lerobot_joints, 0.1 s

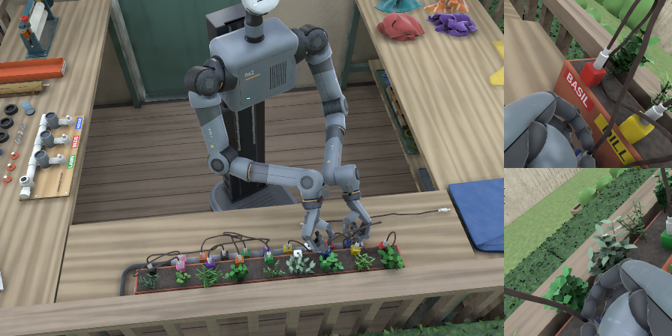R joints 28 11 -34 85 -22 -76 149, 701 -103 137, 78 33 -53, 19 -93 -31, 0, tips 17 35 108, 25 54 109, 6 44 75, -13 40 66. L joints 25 14 -37 82 -1 -45 119, 687 12 62, 40 -75 -53, -73 -61 31, 0, tips 17 -34 108, 25 -54 110, 6 -44 75, -13 -40 67. Torso joints 734. Base. Camera 1157 -604 1412, -54 28 -80, 49 87 -3
{"right_j1.pos": 28.0, "right_j2.pos": 10.6, "right_j3.pos": -34.1, "right_j4.pos": 85.3, "right_j5.pos": -21.8, "right_j6.pos": -76.4, "right_j7.pos": 149.3, "right_grip.pos": 0, "right_thumb_x.pos": 17.1, "right_thumb_y.pos": 34.8, "right_thumb_z.pos": 108.1, "right_index_x.pos": 24.6, "right_index_y.pos": 54.2, "right_index_z.pos": 109.4, "right_middle_x.pos": 5.6, "right_middle_y.pos": 43.9, "right_middle_z.pos": 75.0, "right_ring_x.pos": -13.1, "right_ring_y.pos": 40.0, "right_ring_z.pos": 66.3, "left_j1.pos": 24.6, "left_j2.pos": 14.2, "left_j3.pos": -37.3, "left_j4.pos": 81.6, "left_j5.pos": -0.7, "left_j6.pos": -45.0, "left_j7.pos": 119.2, "left_grip.pos": 0, "left_thumb_x.pos": 17.0, "left_thumb_y.pos": -34.1, "left_thumb_z.pos": 107.9, "left_index_x.pos": 24.6, "left_index_y.pos": -54.3, "left_index_z.pos": 109.5, "left_middle_x.pos": 5.6, "left_middle_y.pos": -43.9, "left_middle_z.pos": 74.8, "left_ring_x.pos": -13.1, "left_ring_y.pos": -40.3, "left_ring_z.pos": 66.7, "t1.pos": 734.4, "forward.pos": 0.0, "left.pos": 0.0, "turn_left.pos": 0.0}

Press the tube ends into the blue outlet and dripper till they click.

{"right_j1.pos": 27.9, "right_j2.pos": 10.6, "right_j3.pos": -34.2, "right_j4.pos": 84.8, "right_j5.pos": -21.9, "right_j6.pos": -75.9, "right_j7.pos": 149.6, "right_grip.pos": 0, "right_thumb_x.pos": 18.6, "right_thumb_y.pos": 43.2, "right_thumb_z.pos": 103.6, "right_index_x.pos": 24.1, "right_index_y.pos": 46.4, "right_index_z.pos": 104.4, "right_middle_x.pos": 5.6, "right_middle_y.pos": 43.9, "right_middle_z.pos": 72.5, "right_ring_x.pos": -13.1, "right_ring_y.pos": 40.0, "right_ring_z.pos": 64.3, "left_j1.pos": 24.5, "left_j2.pos": 14.0, "left_j3.pos": -37.4, "left_j4.pos": 80.9, "left_j5.pos": -0.9, "left_j6.pos": -44.4, "left_j7.pos": 119.2, "left_grip.pos": 0, "left_thumb_x.pos": 19.6, "left_thumb_y.pos": -48.4, "left_thumb_z.pos": 100.7, "left_index_x.pos": 23.6, "left_index_y.pos": -40.5, "left_index_z.pos": 100.3, "left_middle_x.pos": 5.6, "left_middle_y.pos": -43.9, "left_middle_z.pos": 71.8, "left_ring_x.pos": -13.1, "left_ring_y.pos": -40.3, "left_ring_z.pos": 63.7, "t1.pos": 734.3, "forward.pos": 0.0, "left.pos": 0.0, "turn_left.pos": 0.0}
